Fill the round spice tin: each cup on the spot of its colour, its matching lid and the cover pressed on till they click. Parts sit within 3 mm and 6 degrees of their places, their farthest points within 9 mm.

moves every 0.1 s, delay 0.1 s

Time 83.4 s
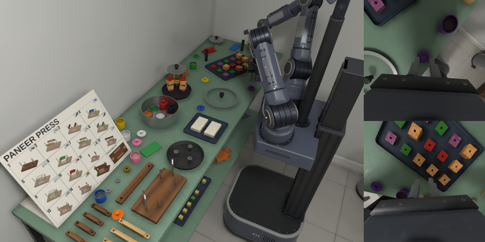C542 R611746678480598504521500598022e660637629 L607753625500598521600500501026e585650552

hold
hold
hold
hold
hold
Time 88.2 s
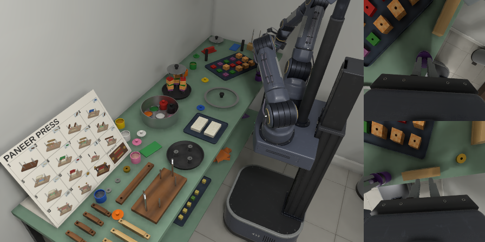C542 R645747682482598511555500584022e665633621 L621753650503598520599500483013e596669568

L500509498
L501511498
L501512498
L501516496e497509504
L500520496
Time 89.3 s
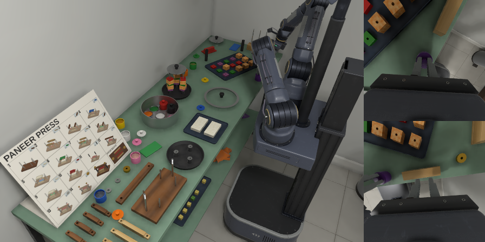C542 R645747682482598511555500584022e665634621 L621758650504597523599500484013e595670569

L500500495
L499484495
L494467492499499500500
L488457489500498500500
L477463481500495500500
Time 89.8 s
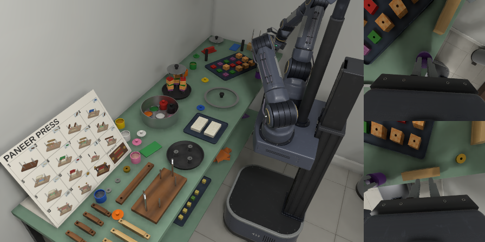C542 R645747682482598511555500584022e665634621 L620749648503598521599500484013e594667567

L468473475500493500500
L460481469500491500500
L456485466500491500500
L455487465500490500500
L454487465500490500500
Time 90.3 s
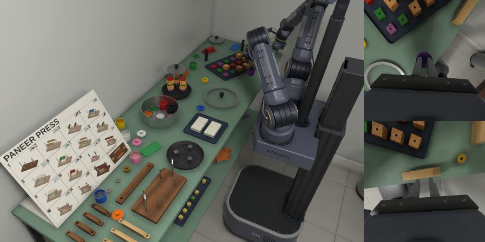C542 R645747682482598511554500584022e665633621 L601738634501598521600500498013e584652553

L456487465499490500500
L455486465499490500500
L455487465499490501500
L455487466500491501500
L456487466500491500500
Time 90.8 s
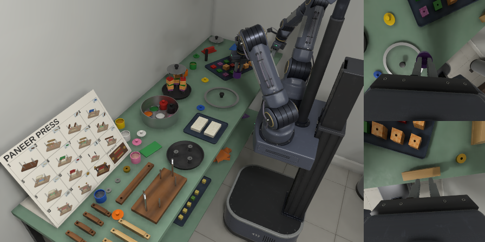C542 R645747682482598511555500584022e665633621 L578731617497598521599500516013e574642535

L454486464500490500500e485492465
L455488465500490500500
L456489465500490500500
L456493466500490500500
L455497465500490500500
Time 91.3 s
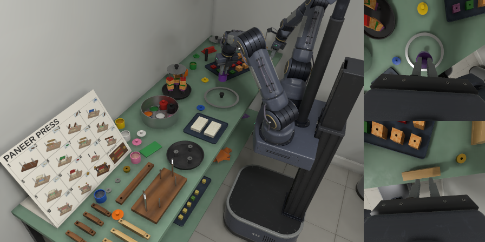C542 R645747682482598511555500584022e665634621 L554725599493598520594500533013e567638517

L455502465500491500500
L454505464500490500500
L455507465499490500500
L455507465499490501500
L454508464500490501500
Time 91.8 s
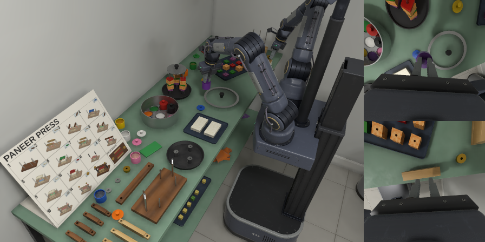C542 R645747682482598511555500584022e665634621 L531728582490598518587500549013e564637505

L455508465500490500500
L454507465500490500500
L454507464500490500500
L454507464500490501500
L456507465500491501500
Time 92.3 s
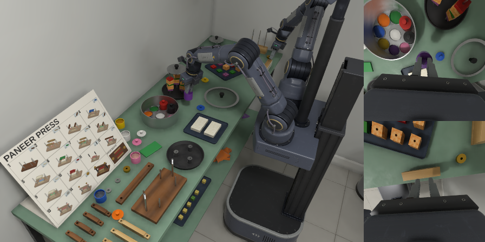C542 R645747682482598511555500584022e665634621 L507732564487598516577499564013e558640499

L456508465500491500500
L457508466500491500500
L462506471500492501500
L469504476500493501500
L481502484
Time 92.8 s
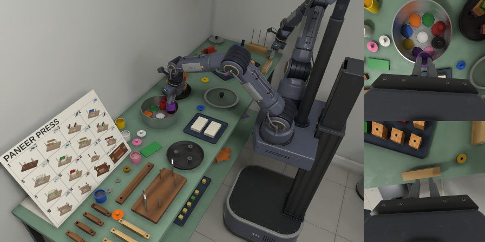C542 R645747682482598511555500584022e665634621 L485736547485598514567500575013e551645495

L491501491500497500500
L497500497
hold
hold
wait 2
L501507498
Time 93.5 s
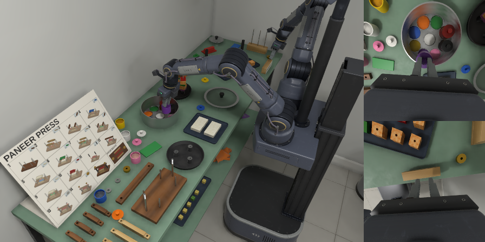C542 R645747682482598511555500584022e665634621 L481737544484598513564500577013e549647495

L501517498
L501527497
L501531498
L501530498
L502525499
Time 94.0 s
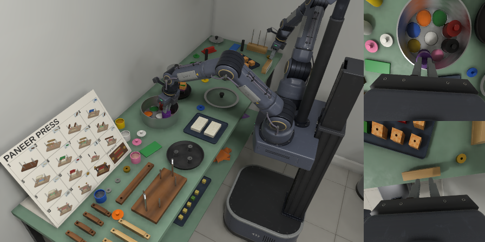C542 R645747682482598511555500584022e665634621 L481748544484598513564500577013e546650496

L501518499
L501512499
L500508499
L500506499
hold
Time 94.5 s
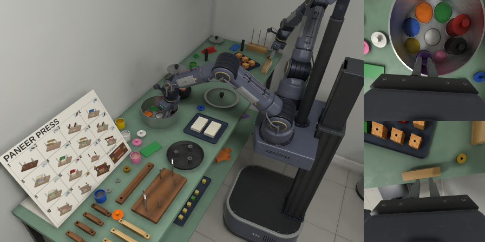C542 R645747682482598511555500584022e665634621 L481756544484598513564500577013e543654497

L501501499
hold
hold
L501500499500500500510
L501500499500500500509
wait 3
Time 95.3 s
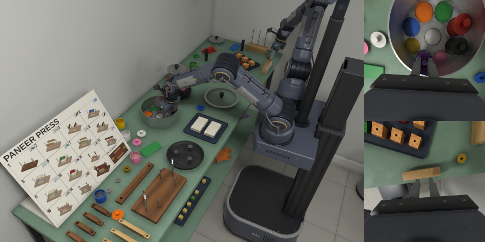C542 R645747682482598511555500584022e665634621 L481757543484598513564500577023e543654497

hold
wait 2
L501496499
L501490499500500500504
L500477499
L498467497
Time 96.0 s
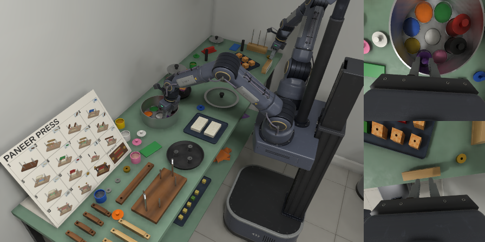C542 R645747682482598511555500584022e665634621 L482754543484598513564500577022e543653497

L492463491500497500500
L484470484500493500500
L473482473500489500500
L466496464500486500500
L461508459500484500500
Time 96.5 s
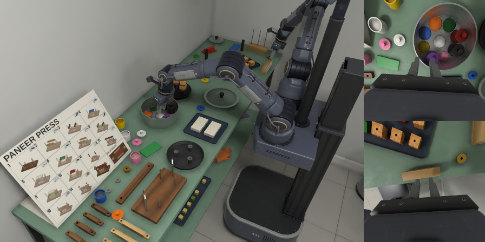C542 R645747682482598511555500584022e665634621 L473740535483598511555500584026e546650494

L460513459501483500500
L460517459500482500500
L462519460500483501500
L466520465500485501500
L474516472500488501500
